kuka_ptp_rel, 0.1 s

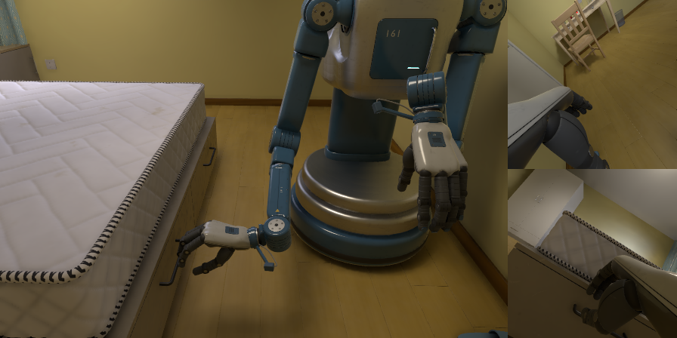R joints -2 12 1 81 -71 -80 104, 560 -641 261, 11 -69 -71, 0 -72 70, 30, tips 22 41 176, 30 92 178, 6 92 178, -18 93 173, -39 96 155. L joints 17 -6 -38 119 -17 -106 30, 599 -60 527, 0 0 -100, -100 0 0, 136, tips 21 15 175, 30 -148 177, 6 -149 178, -18 -150 173, -40 -147 146. Torso joints 21. Camera 1290 -425 996, -88 -3 -48, -4 100 0

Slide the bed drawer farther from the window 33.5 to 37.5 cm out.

R: PTP_REL {A1 -0.67, A2 0.30, A3 0.28, A4 -0.38, A5 0.14, A6 0.52, A7 0.92}
R: GRIP(30.7)
